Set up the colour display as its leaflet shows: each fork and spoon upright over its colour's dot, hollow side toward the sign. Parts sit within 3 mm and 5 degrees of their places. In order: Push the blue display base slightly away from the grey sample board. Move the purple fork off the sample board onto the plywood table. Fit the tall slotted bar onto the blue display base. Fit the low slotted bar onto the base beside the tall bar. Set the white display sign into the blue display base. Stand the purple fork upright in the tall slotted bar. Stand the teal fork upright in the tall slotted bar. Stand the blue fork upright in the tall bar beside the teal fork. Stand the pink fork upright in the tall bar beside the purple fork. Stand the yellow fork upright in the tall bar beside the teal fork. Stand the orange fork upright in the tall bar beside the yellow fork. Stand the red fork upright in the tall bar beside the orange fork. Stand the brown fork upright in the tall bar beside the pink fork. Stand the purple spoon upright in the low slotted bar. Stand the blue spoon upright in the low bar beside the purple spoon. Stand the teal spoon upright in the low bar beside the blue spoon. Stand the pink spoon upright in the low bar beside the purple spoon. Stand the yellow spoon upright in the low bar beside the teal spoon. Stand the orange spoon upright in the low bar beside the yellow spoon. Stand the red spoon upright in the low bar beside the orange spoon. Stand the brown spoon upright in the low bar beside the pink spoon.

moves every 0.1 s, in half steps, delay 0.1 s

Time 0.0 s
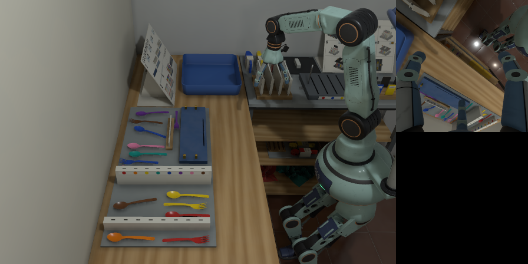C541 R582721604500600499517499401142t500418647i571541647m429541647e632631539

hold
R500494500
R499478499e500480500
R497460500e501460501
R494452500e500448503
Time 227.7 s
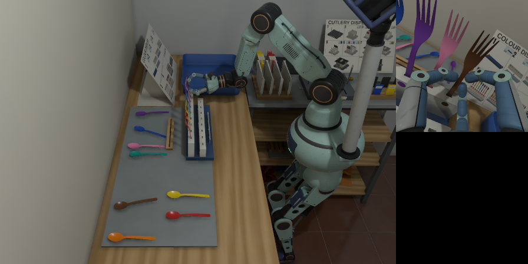C541 R490745618402515488489502599014t500484633i512507632m488507632e570653607

Rm500501500
hold
Rm501500500
Rt500501500
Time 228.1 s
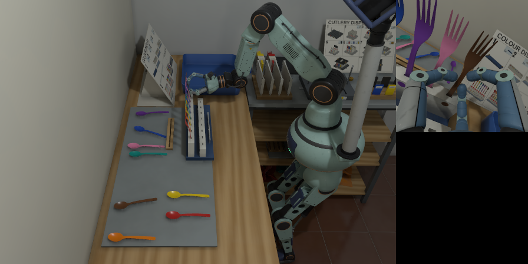C541 R490745618402515488489502599020t500482632i515509633m485509633e570653607

R503500500
R514496502
R526490505
R533476512503496500500
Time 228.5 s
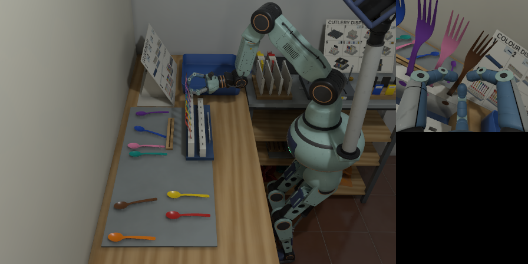C541 R491745618402515488489502599019t500483632i515509633m485509633e571652608

R537456519506490500500
R532426527510482498500
R521406528515474498500t500495500i504502500m496502500
R502400518521466495500
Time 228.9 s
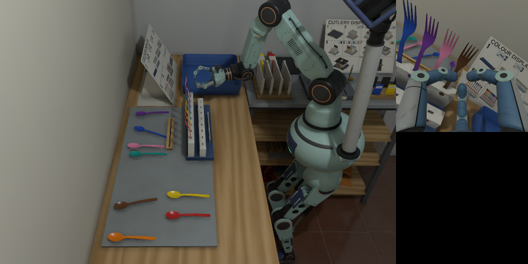C541 R498735622403516482482498598019t500483632i515509633m485509633e580644609

R482406499525458491500m496502500
R457414476528452485500
R438430455528448479500
R427452440526452469500
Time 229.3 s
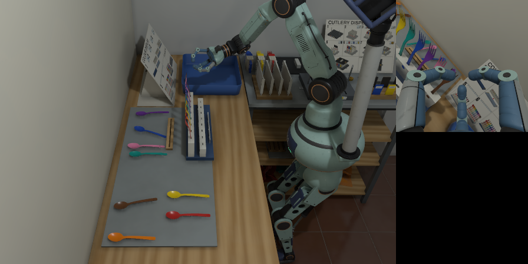C541 R495715621414528458453484587028t500478632i519511633m481511633e589634604

R421480432525462458500
R422512425521476448500
R425540425518492443500
R431564427518508440500
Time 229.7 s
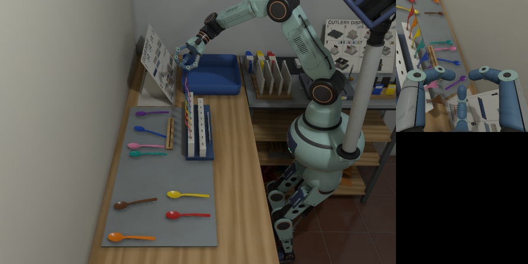C541 R480711606442559444426490566028t500478632i519511633m481511633e581637598

R438580431519520441500
R446590438522528447500
R452596455525534455500
R455596480527538465500
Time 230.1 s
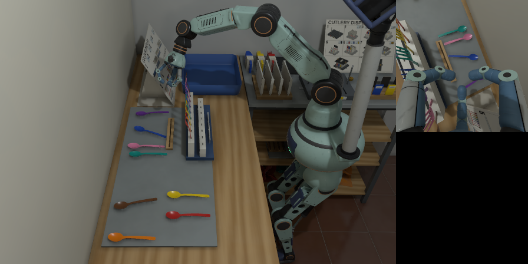C541 R467728592468585458434512574028t500478632i519511633m481511633e565650590

R459592508525540474500
R463588542519538482500
R470588570515538490500
R477584586514534494500
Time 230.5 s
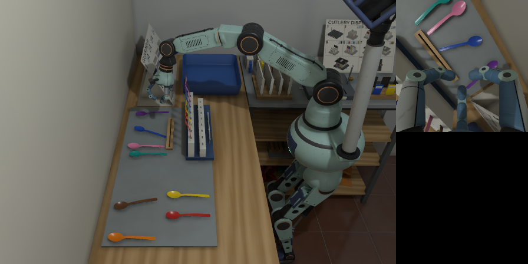C541 R459746592480596479456510589028t500478632i519511633m481511633e552667586

R486582588511530497500
R494576574507524498500
R499568551506516500500
R499552527503508500500
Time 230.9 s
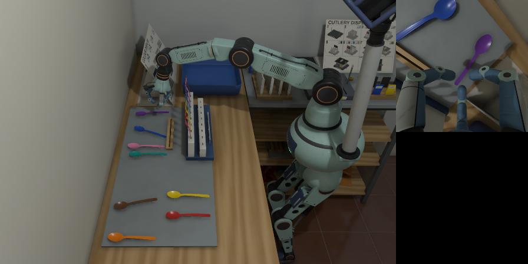C541 R454766611482598493481503598028t500478632i519511633m481511633e547685592

R500536508
R501518501
hold
R500498500
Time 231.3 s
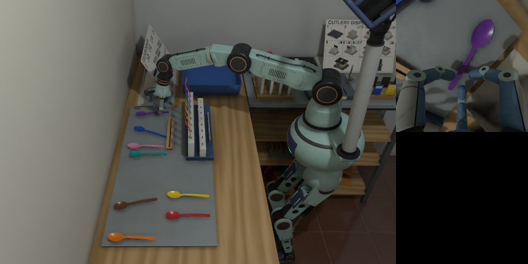C541 R455775615482598495484502599028t500478632i519511633m481511633e546691593

hold
hold
R490510499500500503500
R480518498500500506500
R484522499
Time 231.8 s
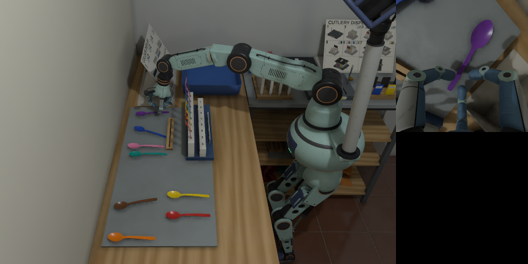C541 R454775615481598495484502599028t500478632i519511633m481511633e546692593

R494518500
R500514500
R500510500t500506500i495497500m504497500
R500508500
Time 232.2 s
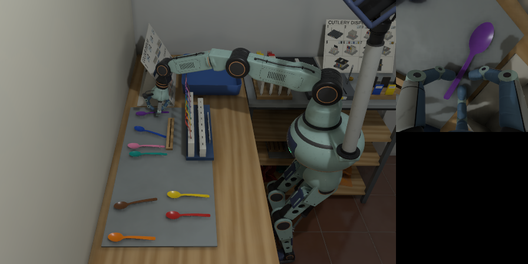C541 R452779615479598495484502599028t500478632i519511633m481511633e545697593

Rm504498500
R500502500t500500499i498499498m502499499
Rt500502499i496498497m504498498
Rt500501499m503498498
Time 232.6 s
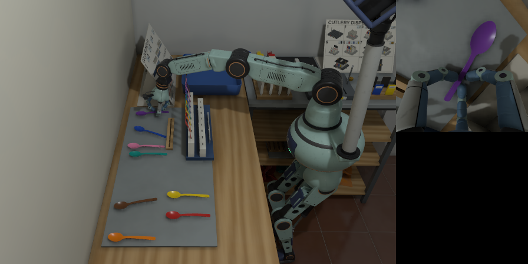C541 R452780615479598495484502599018t500483632i515508633m485509632e545697593

R500502500i498499499m502499499
R507502501
R516500501t500501500i499499500m501499500
R523498499500502500500m501499500
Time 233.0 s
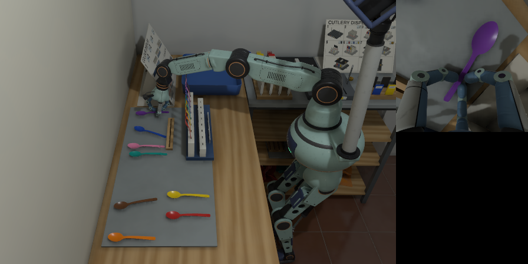C541 R452781615479598495484502599014t500484631i512507631m487508631e545696593

R528500499500502497500t500502500
R534502499500502494500t500502499i498499499m502498499
R534502499501502493500
R535502500501502490500t500502499
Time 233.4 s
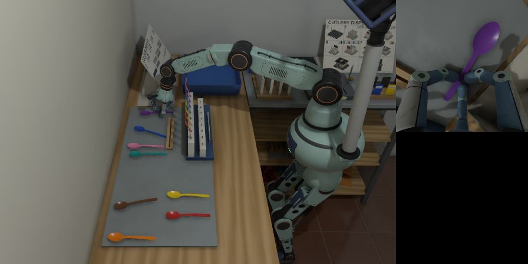C541 R458781615481598495486502599013t500485632i511507631m488508631e547687593

R534502499502502486500i499499500
R533502500502502483500m501499500
R528504499502500483500
R525504499502500483500
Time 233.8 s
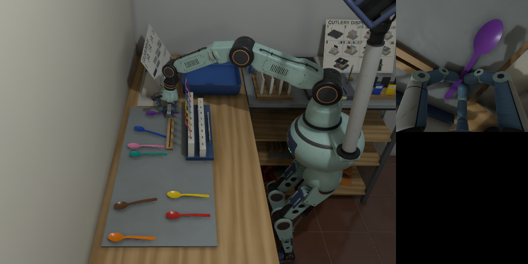C541 R466781615490599497487502599012t500485632i510507630m489507631e548683593

R520504499502500483500t500501500i501499501m500499500
R511504500
Rm499499500
Rt500499500i503501501m498500500
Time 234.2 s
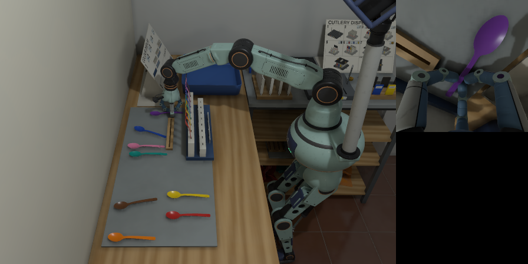C541 R470781614500600498488502599012t500485632i510507631m489508632e547685592

Rt500496501i506502502m495502501
Rt500494501i508504502m493503501
Rt500494501i507503501m493503501
hold
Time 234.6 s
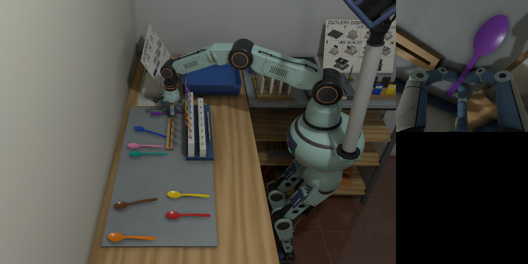C541 R470781614500600498488502599019t500481632i514509632m485509632e547685592

Rt500497500i504502500m496502500
Ri502501500m497501501
Ri501500500
R499496499
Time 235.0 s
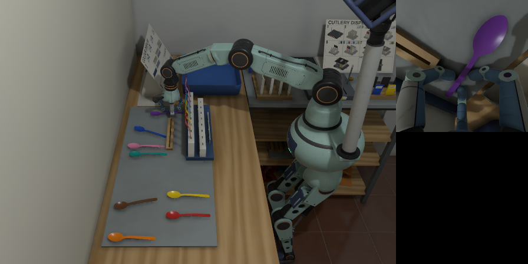C541 R470781614500600498487502599029t500477632i519511632m480511632e547685592

R496488499
R490480499m501500500
R487478499499502499500t500501500i499500500
R483480498496502499500
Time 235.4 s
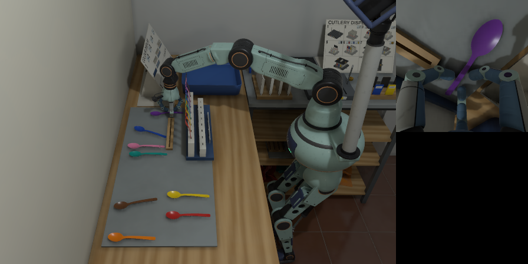C541 R469779614500600498487502599031t500477633i520511632m479512633e547685592

R480484498496500499500
R480490498
R486496498497500500500
R493498499
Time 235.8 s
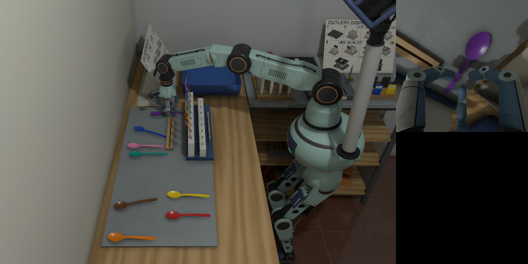C541 R465775614501600496488504599029t500478633i519511632m480512633e546692592

hold
hold
hold
hold
R499510501
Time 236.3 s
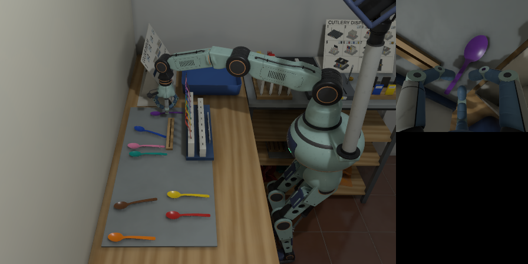C541 R464775614501600495488505599029t500478633i519511632m480512633e545694593

R499522501
R500524500500498500500
R500520500
R500514500
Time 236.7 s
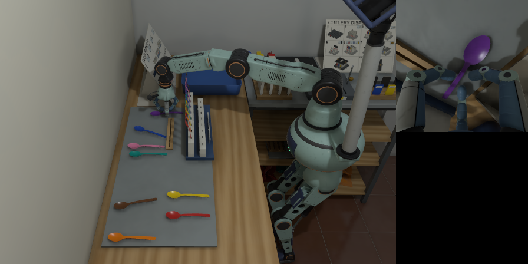C541 R464779614501600495487505599029t500478633i519511632m480512633e545697593

R500510500
R500508500
R500506500
hold
